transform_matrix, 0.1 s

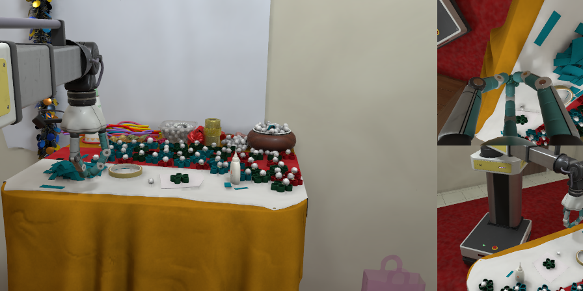R 504 574 830, 1 -1 -100, 80 60 0, 11, tips 0 -11 146, 12 7 147, -12 7 146. Camera 112 -353 1142, 62 74 -25, 77 -64 2
matrix: -0.605 0.797 0.005 0.504 0.797 0.605 -0.005 0.574 -0.007 0.001 -1.000 0.830; gripper: 0.011; thumb: 0.000 -0.011 0.146; index: 0.012 0.007 0.147; middle: -0.012 0.007 0.146

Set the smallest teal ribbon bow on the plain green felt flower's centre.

matrix: -0.605 0.797 0.005 0.512 0.797 0.605 -0.005 0.572 -0.007 0.001 -1.000 0.829; gripper: 0.000; thumb: 0.000 -0.009 0.145; index: 0.009 0.006 0.145; middle: -0.009 0.006 0.145
